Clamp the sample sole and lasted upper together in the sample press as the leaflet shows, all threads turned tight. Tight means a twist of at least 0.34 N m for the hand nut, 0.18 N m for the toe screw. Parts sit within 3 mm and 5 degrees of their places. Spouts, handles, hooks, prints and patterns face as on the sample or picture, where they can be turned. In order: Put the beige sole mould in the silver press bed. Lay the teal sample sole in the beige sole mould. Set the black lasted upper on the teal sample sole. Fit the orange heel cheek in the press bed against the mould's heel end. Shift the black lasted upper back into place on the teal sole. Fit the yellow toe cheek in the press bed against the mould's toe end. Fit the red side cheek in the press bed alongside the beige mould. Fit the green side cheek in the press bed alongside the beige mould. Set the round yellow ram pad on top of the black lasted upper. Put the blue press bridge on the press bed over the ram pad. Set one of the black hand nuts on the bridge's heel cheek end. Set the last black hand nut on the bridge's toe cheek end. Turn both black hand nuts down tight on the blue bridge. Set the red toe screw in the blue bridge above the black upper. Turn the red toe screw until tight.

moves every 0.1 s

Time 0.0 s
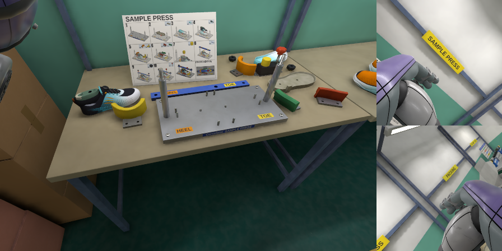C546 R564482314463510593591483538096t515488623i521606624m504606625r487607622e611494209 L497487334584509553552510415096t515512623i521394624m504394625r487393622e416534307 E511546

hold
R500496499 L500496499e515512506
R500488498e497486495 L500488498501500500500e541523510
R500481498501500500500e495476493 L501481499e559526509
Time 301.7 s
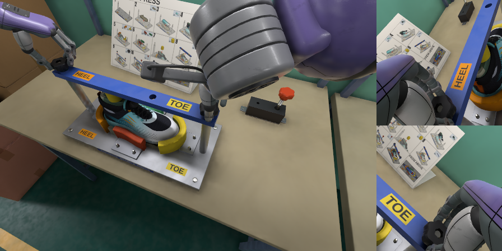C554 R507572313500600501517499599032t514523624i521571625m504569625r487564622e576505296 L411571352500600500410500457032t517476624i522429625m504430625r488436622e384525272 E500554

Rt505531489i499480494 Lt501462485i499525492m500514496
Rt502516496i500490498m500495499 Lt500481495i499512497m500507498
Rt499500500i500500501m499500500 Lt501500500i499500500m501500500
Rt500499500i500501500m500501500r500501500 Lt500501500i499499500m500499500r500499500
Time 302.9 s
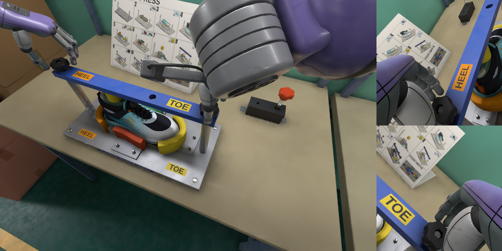C554 R507572313500600501517499599049t515514624i521579626m504578625r487579622e576505296 L411571352500600500410500457050t515486624i522421626m504422626r488421622e384525272 E500554

R500500500500488500500 L500500500500482500500
R501500500499480500500e521503490 L500500500500468500500e485495477
R501500499499473500500 L500500499500458500500
R501500499500470500500 L500500499500453500500
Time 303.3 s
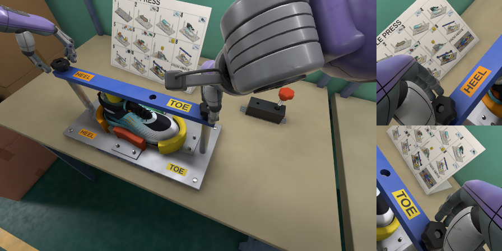C554 R507572314500600500486500599049t515515624i521578626m504578625r487579622e584506292 L411572352500600499440499420049t515485624i522421626m504422626r488421622e379524265 E500554

R500500500500470500500 L501500500500453500500
R500500501500471500500e526505483 L501499501500454500500
R500500501500470500500 L500500500500452500500e501492499
R500500500500469500500 L500500500501452500500
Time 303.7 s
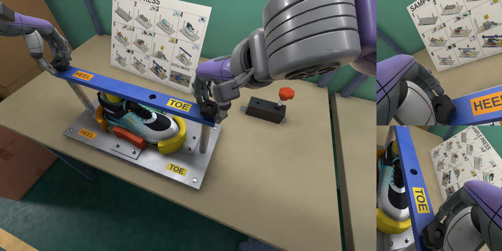C554 R507572313501600500447500585049t515515624i521578626m504578625r487579622e594509286 L411571352500600499500499400049t515485624i522421626m504422626r488421622e377521260 E500554

R500499500500469501500 L500499501501451500500
R500500500500468501500 L500501501500450500500e515490525
R501500501500468500500 L500500501500450501500
R500500501500469500500 L500500501500452501500e524486533
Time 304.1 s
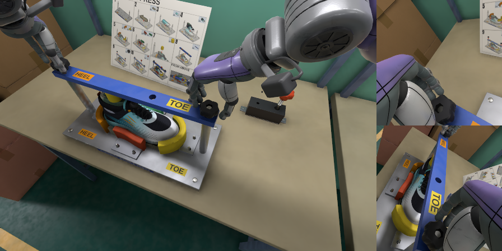C554 R507572314500600500415500553049t515515624i521578626m504578625r487579622e599512282 L411571352500600500564500423049t515485624i522421626m504422626r488421622e382518269 E500554

R500500500501475500500 L500500500499460501500
R500500500501482500500 L499500500499471500500
R500500500500490500500 L500500500499485500500
L500501500500495500500
